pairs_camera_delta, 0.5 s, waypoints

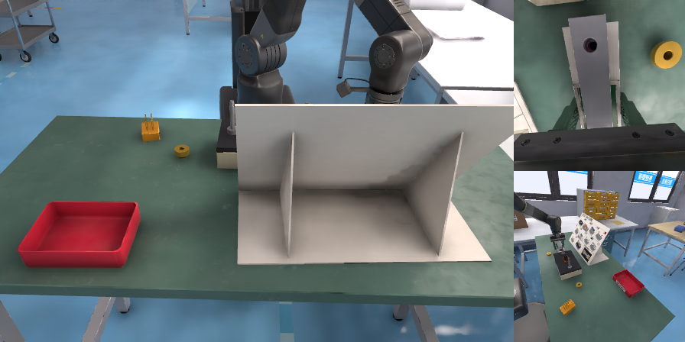R 265 -49 872, -1 81 58, 3 -58 81, 56. Base. Camera 485, 1 -81 -58

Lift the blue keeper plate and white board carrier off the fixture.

position x=+0 y=+5 z=+4 rotation rx=+0.2 ry=+0.2 rz=-0.3 grip=+16 | base forward=+0 left=-1 turn_left=+0.0
